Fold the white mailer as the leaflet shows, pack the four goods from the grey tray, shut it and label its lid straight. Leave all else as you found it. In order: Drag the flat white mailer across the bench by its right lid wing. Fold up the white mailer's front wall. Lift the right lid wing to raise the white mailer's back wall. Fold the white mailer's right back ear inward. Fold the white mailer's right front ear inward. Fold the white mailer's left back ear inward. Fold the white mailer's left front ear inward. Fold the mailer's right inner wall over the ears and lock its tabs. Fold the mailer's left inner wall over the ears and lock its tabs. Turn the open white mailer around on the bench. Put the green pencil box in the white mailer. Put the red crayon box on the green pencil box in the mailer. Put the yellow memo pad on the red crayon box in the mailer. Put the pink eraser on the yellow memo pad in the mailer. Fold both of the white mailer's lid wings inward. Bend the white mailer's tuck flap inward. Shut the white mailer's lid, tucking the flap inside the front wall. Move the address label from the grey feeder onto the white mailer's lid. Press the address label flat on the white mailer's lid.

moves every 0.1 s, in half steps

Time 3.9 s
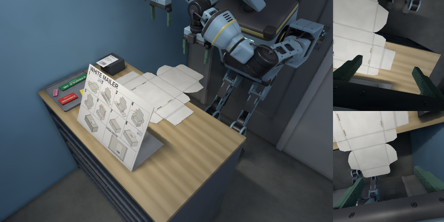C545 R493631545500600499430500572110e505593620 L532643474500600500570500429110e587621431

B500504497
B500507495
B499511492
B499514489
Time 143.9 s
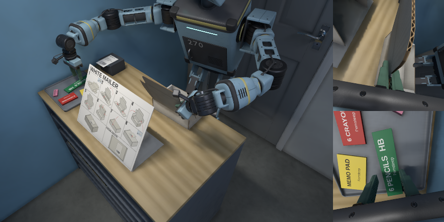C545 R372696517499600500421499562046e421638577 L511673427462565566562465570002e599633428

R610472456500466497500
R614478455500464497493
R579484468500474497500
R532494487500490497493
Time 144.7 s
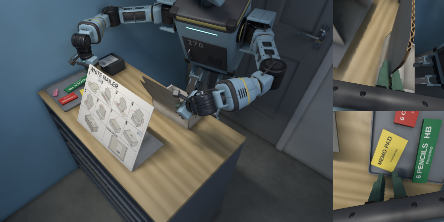C545 R394690508500600500409500541018e421636580 L511673427462565566562464570002e599633428

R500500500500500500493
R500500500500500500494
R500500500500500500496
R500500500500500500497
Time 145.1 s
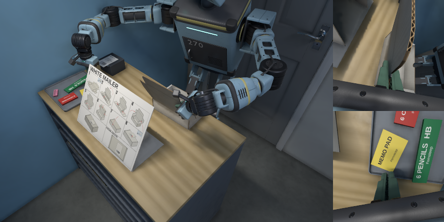C545 R394690508500600500409500541003e421636580 L511673427462565566562464570002e599633428

R500500500500500500540
R482506507501506499540
R454514516504516499540
R437520522504522499540
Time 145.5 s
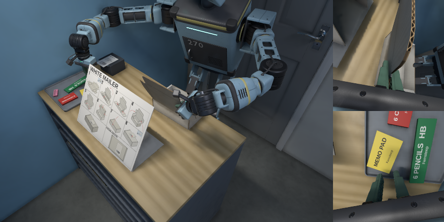C545 R390692510500600501411500546030e421637579 L511673427462565566562464570002e599633428

R432522524503522497534
R431522525506522497500
R432520524506522497500
R442528519504518499500
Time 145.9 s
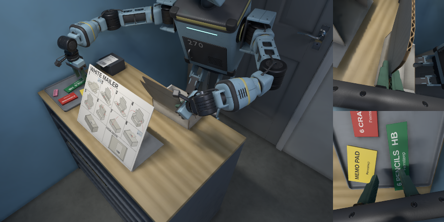C545 R375696515504600504420501561052e421639572 L511673427462565566562464570002e599633428

R458542515503514500500
R476552507501508501500
R490552502
R497538500
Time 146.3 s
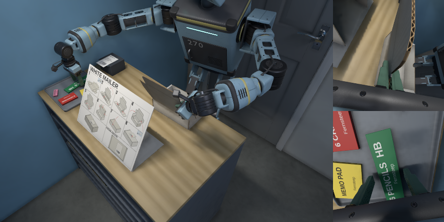C545 R369706518505600505425500566064e422643566 L511673427462565566562464570002e599633428

R500516500
hold
R500500500500500500478
hold
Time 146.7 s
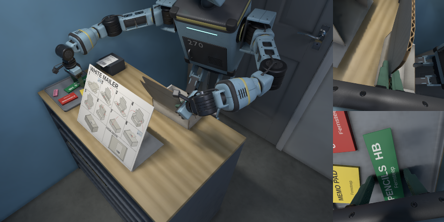C545 R369709518504600505425500566061e423644566 L511673427462565566562465570002e599633428

hold
hold
R500500500500500500490
R500500500500500500490
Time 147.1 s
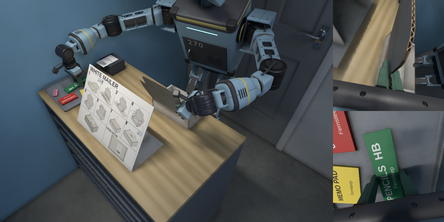C545 R369709518505600505425500566045e423644566 L511673427462565566562464570002e599633428

R500500500500500500490
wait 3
R506464494497500503500e496478521
R515430490493496504500e492464540
R544430481493486504500e494468550
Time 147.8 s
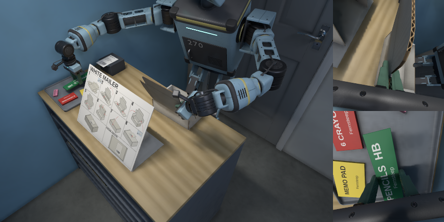C545 R370701516502600503424500565045e422640570 L511673427462565566562464570002e599633428

R575448472496476501500
R600464463499466501500
R614470457499462499500
R620476460499460499500
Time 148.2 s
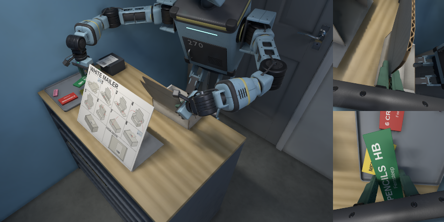C545 R390692508500600501411499545045e421637578 L511673427462565566562464570002e599633428

R621476462499458499500e500494500
R623480466500456497500e500492492
R624484470500456497500e500494483
R626490477501456499500e500496480
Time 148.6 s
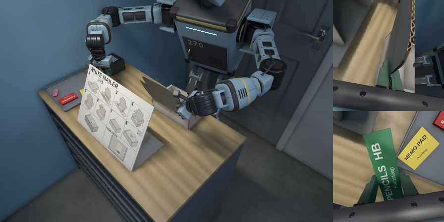C545 R417688501500600500401500515045e421636577 L511673427462565566562464570002e599633428

R626492483500454500500
R629498488501452499500
R629500491500452497500
R631500491500452497500
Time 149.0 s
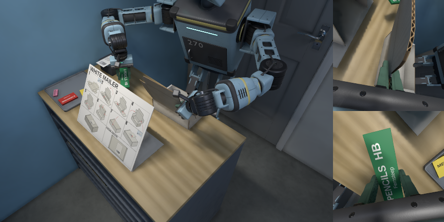C545 R445687498499600500402499479045e421637570 L511673427462565566562464570002e599633428

R629500491501452499500e509502436
R623500483501456499500e515500422
R620500472500460500500e523502408
R614502455500466500500e535504392
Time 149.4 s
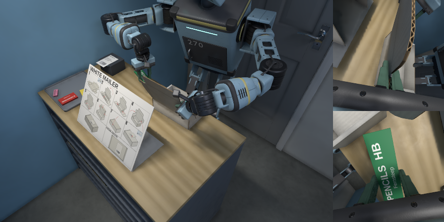C545 R472687493499600500415499448045e425637553 L511673427462565566562464570002e599633428

R605502438500474500500e547504386
R598502425500480500500e559504387
R595500417499482499500e569500392
R594502412499484499500e575498400
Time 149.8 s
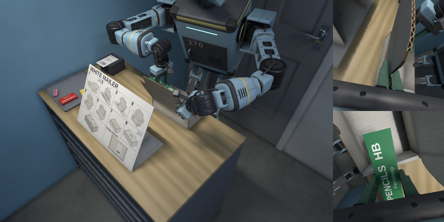C545 R495687478500600500425500434045e438637528 L511672427462565566562465570002e599633428

R591506413499484499500
R578516423497486500500
R561536440497490500500
R536564463499494499500
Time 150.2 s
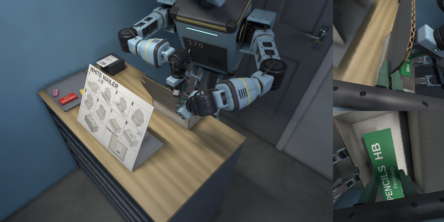C545 R511690463500600500432500427045e455640511 L511673427462565566562465570002e600633428

R515586481
R503586491e510540501
R500570497
R500540500
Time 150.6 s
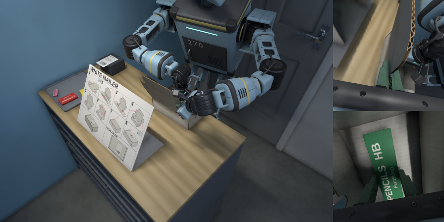C545 R514708458500600500433500426045e458648510 L511672427462565566562464570002e599633428

R499516501
hold
R497500500500500500515
R497502500500500500510
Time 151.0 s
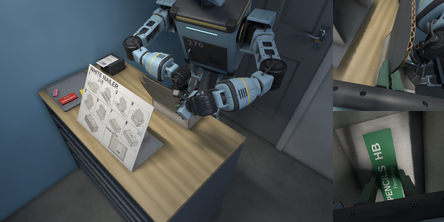C545 R514710459500600500433500426045e458649511 L511673427462565566562465570002e600633428

hold
hold
hold
hold
R500456500
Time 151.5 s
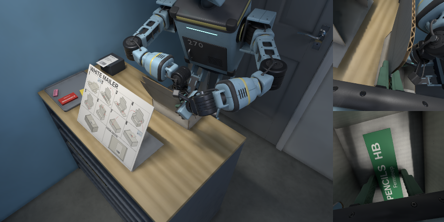C545 R514710459500600500433500426055e458649511 L511673427462565566562465570002e600633428

R499412501
R490402510501504501500
R478420523501508501506e473454513
R455446546499518501500e448466536
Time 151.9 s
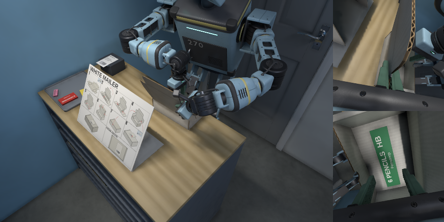C545 R511690462500600499430499429061e454640512 L511673427462565566562464570002e599633428

R433468569497528500506
R419484583499532499500
R412492587499534499505
R406496582499536499500
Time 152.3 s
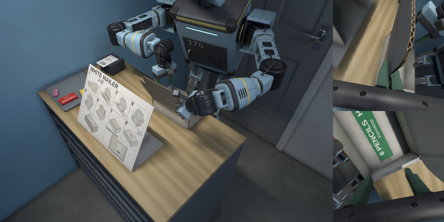C545 R493687480500600497414498448071e437638528 L511673427462565566562465570002e599633428

R401496573500538500500e435494610
R393498555500538500500e445492611
R386500540497538500500e458494607
R380502528497540500500e469498598
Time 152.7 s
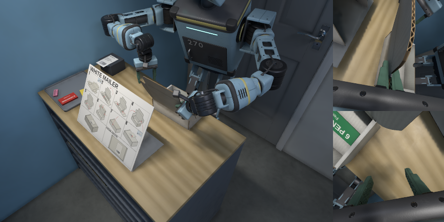C545 R469686491499600495403498475071e425637553 L511673427462565566562464570002e599633428

R374498520499540501500e477496589
R373498516500540500500e487496574
R374500514497540500500e491496567
R374502514497538500500e494496561
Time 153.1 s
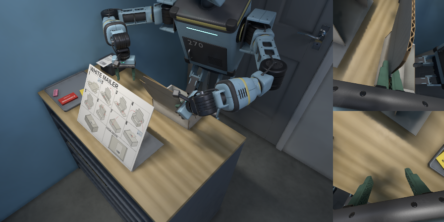C545 R441686495498600494400498506071e421636570 L511673427462565566562464570002e599633428

R374500514499538501500
R374502509497540503500
R374506500496538501500
R374506492496538501500
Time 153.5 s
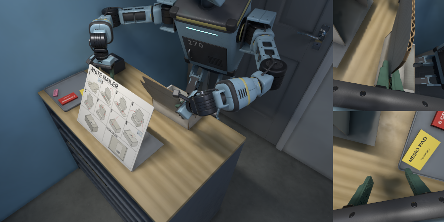C545 R413687497496600493406499535071e421637577 L511673427462565566562464570002e599633428

R374508486499538501500
R375512479499538501500e502498455
R379512475497536503500
R395510476497530503500
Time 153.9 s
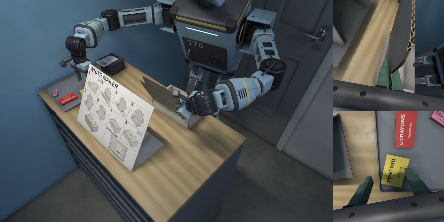C545 R389689494495600493418499557071e421637568 L511673427462565566562464570002e599633428

R413508477497524503500
R422508477497522503500
R438520481497520503500
R453534485500514503500
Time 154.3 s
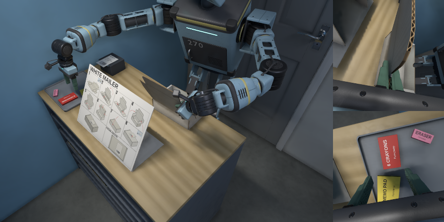C545 R370693491493600493430500572071e425638553 L511673427462565566562464570002e600633428

R462540488500510503500
R477526489499506501500
hold
hold
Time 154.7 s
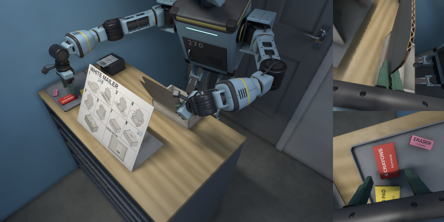C545 R366698489493599493433501574071e429639543 L511673427462565566562464570002e599633428

R501500499
hold
R501504499
R501526499
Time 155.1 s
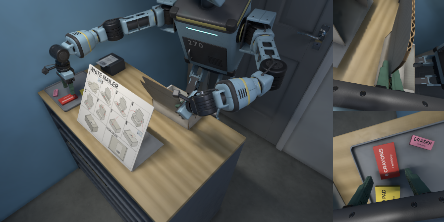C545 R366698489492599493433500574071e429640543 L511673427462565566562465570002e600633428

R500550497
R500556497500498500500
R500544500
R500526500
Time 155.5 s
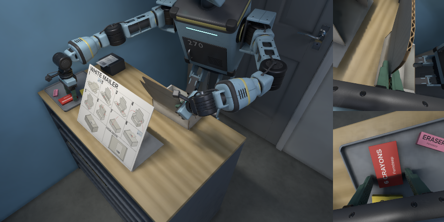C545 R366709489493599493432500574071e431645540 L511673427462565566562464570002e599633428

hold
hold
R500500500500500500482
hold
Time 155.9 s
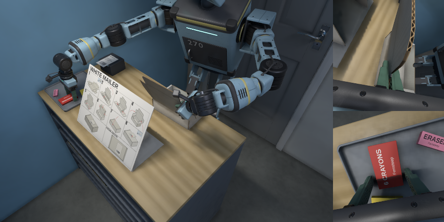C545 R366710489492599493433500574069e432645539 L511673427462565566562464570002e600633428

hold
hold
R500500500500500500490
R500500500500500500490
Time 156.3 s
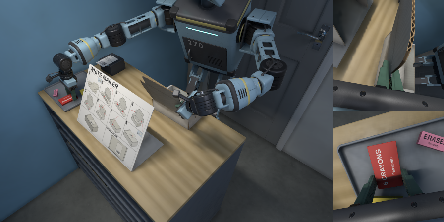C545 R366710489492599493433500574053e432645539 L511673427462565566562464570002e599633428

R500500500500500500490
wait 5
R507476501
R516452504500498500500
R520442508e472470560
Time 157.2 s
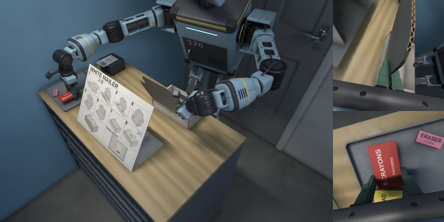C545 R368705489492599493432500573053e428643546 L511673427462565566562464570002e599633428

R533450509500492500500
R551464511500484500500
R564474515500478497500
R574474519500474497500
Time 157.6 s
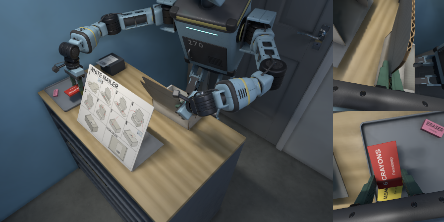C545 R380695492493599492423500564053e423639561 L511673427462565566562464570002e599633428

R589474520500468497500
R602476521501464499500
R612478523501458499500
R620478520500456497500e498490551
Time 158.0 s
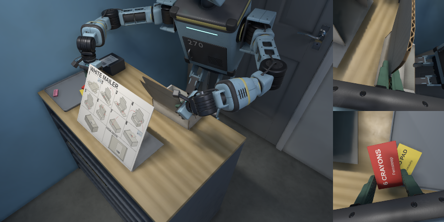C545 R403689496495599490408499539053e421638575 L511673427462565566562465570002e599633428

R626482511500454497500e499492533
R627486504501454499500e499492513
R629490497501454499500
R627492490501454499500
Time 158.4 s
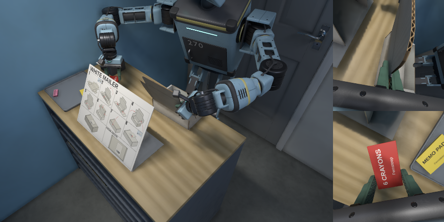C545 R427687497498599490401499510053e421637579 L511673427462565566562464570002e600633428

R630496484500454497500
R630500481500454497500
R628500480501454499500
R627500479500454500500e512502422
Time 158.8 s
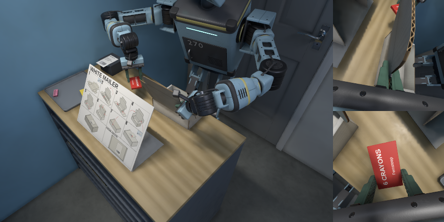C545 R459686492502599490404499471053e422638567 L511673427462565566562464570002e599633428

R626500477500456500500e516500418
R624500473500458497500e527502403
R615502459500462497500e537504396
R607502445500466500500
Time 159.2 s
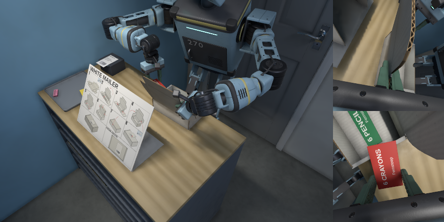C545 R482687486506599491416500446053e427639546 L511673427462565566562464570002e599633428

R601500428500470500500
R595504420500474500500
R585510421497478500500
R571524430497482500500e566510427
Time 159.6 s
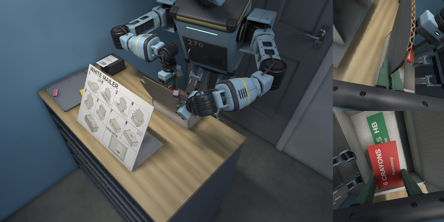C545 R506688467507600493430500429053e442640523 L511673427462565566562464570002e599633428

R547552451499488499500e546522456
R525576474499494499500e527538481
R508580489e510542498
R500572497e504536504
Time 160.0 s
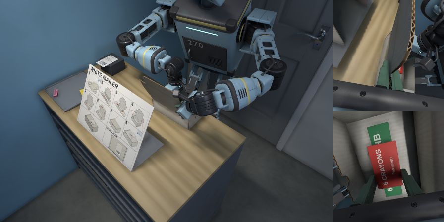C545 R511702462508599493433500426053e450647517 L511673427462565566562464570002e599633428

R497542500
hold
R500502500
R500502500500498500515
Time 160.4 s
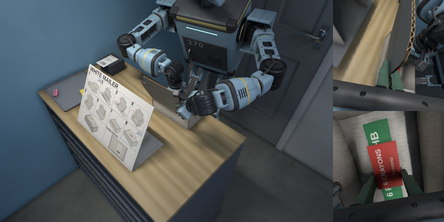C545 R511707462507599493433500426054e450649517 L511673427462565566562465570002e599633428

R500502500500498500510
hold
hold
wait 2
R500456500
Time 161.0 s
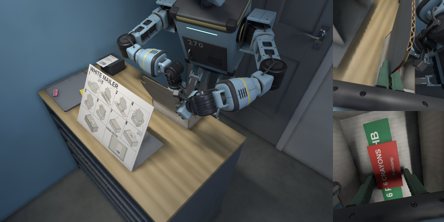C545 R511707462507599493434500425063e450649517 L511673427462565566562465570002e599633428

R497412503500502500503
R483410517500510500500
R467432534503518500509
R441458557503528500500e446474553
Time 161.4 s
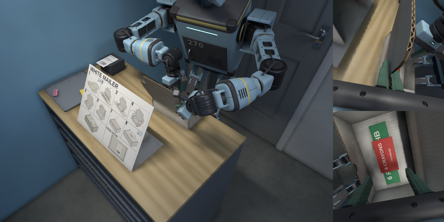C545 R507690466507599493428500430076e445641520 L511673427462565566562465570002e599633428

R422478577503538500510e430484580
R411490586503544500500e428494597
R408494583504546499500e435496607
R399496569504546499500
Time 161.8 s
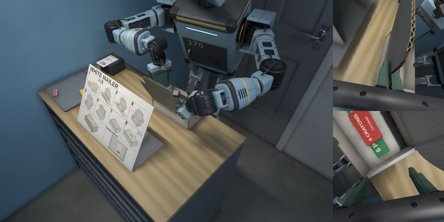C545 R489686483505600492410501456086e430639540 L511673427462565566562464570002e599633428

R389496554504546499500
R382500535506546500500
R374500523504546501503
R373500519504544501500
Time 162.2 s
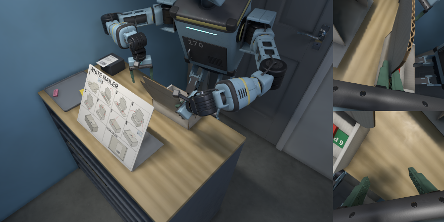C545 R463686492503600494401503490086e423638562 L511673427462565566562464570002e599633428

R372500517503544500500e490490565
R373500516503544500500e494488552
R373500516504546501500e496492544
R371500514503546503500
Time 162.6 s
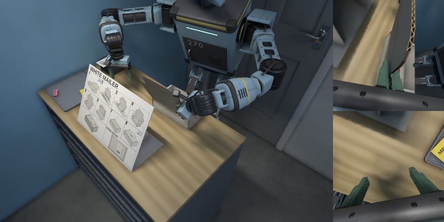C545 R435686496502600495403503524089e421637574 L511672427462565566562465570002e600633428

R371504514501548501500
R373510510503552500500
R373514504504556501500
R373518499504560501500
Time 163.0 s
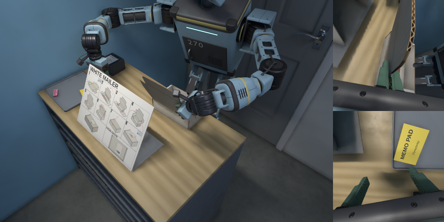C545 R406688499501600497420502560089e421637575 L511673427462565566562465570002e599633428

R378524496504562501500e504502456
R402542497503550503500e504504456
R433554497501534504500
R467540496500518503500
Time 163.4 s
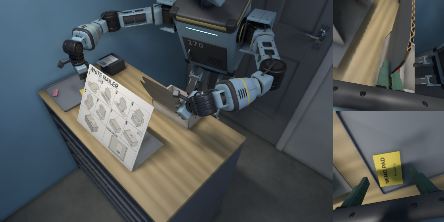C545 R385696500501600500447500585089e422639567 L511673427462565566562464570002e599633428

R490516496
hold
hold
hold
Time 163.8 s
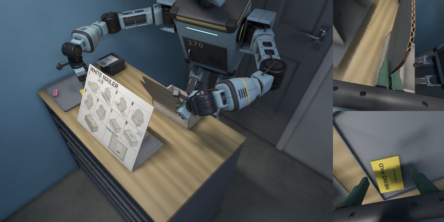C545 R383698499500600499450500586089e422640566 L511673427462565566562465570002e599633428

hold
R497526497500502500500
R494552494500504500500
R494558494
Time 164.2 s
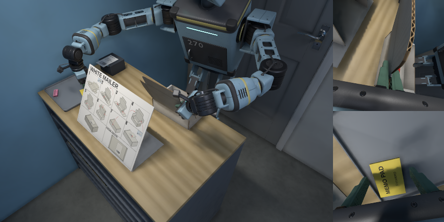C545 R383704499500600500451500587089e423642564 L511673427462565566562465570002e600633428

R497544497500502500500
R499524499
hold
hold
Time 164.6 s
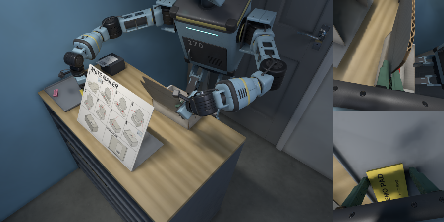C545 R382710498500600500452500587089e423645562 L511673427462565566562465570002e599633428

R500500500500500500477
hold
hold
hold
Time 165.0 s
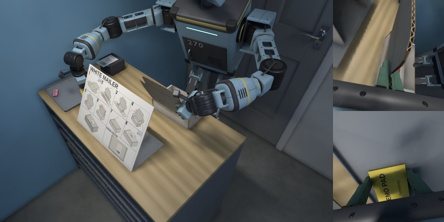C545 R382710498500600500452500588073e423645562 L511673427462565566562465570002e599633428

R500500500500500500490
R500500500500500500490
R500500500500500500490
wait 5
R513458501500496500500
R531420502500492500500
R558418503500474500500
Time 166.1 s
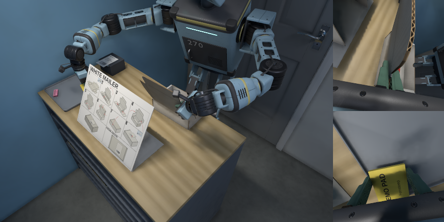C545 R387699498499600499447500585073e422642566 L511673427462565566562464570002e599633428

R581440503501454499500e493472538
R596456504501442499500
R605464504501436499500
R612472500501434499500
